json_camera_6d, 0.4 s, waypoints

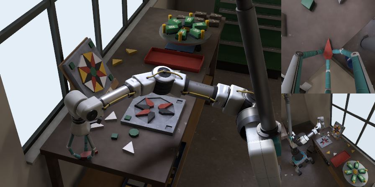R -241 264 1557, 1 79 61, -10 61 -79, 33, tips 0 -23 199, 20 12 199, -19 11 199. Base. Camera 1974, -1 -79 -61
{"arm": {"position": [-0.241, 0.264, 1.557], "rotation": [0.995, 0.059, -0.085, -0.103, 0.607, -0.788], "gripper": 0.033, "thumb": [0.000, -0.023, 0.199], "index": [0.020, 0.012, 0.199], "middle": [-0.019, 0.011, 0.199]}, "base": [0.000, 0.000, 0.000]}

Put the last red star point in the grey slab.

{"arm": {"position": [-0.241, 0.253, 1.550], "rotation": [0.994, 0.064, -0.092, -0.112, 0.613, -0.782], "gripper": 0.018, "thumb": [0.000, -0.018, 0.198], "index": [0.014, 0.007, 0.197], "middle": [-0.015, 0.008, 0.198]}, "base": [0.000, 0.000, 0.000]}
